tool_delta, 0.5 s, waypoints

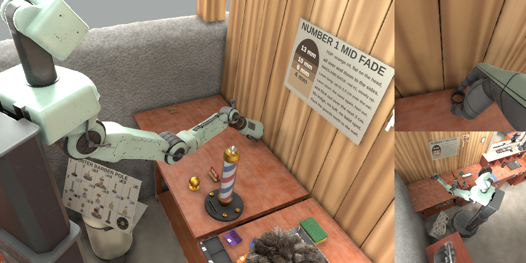R 317 1020 1217, 7 88 47, 99 0 -14, 23, tips 20 26 149, 20 82 150, 8 53 82, -13 49 73. Base. Camera 1836, 3 64 77, 100 -5 0

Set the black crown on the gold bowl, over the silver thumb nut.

R560500390500500500485t501504499i500495499m500500500r500500500 B500500500
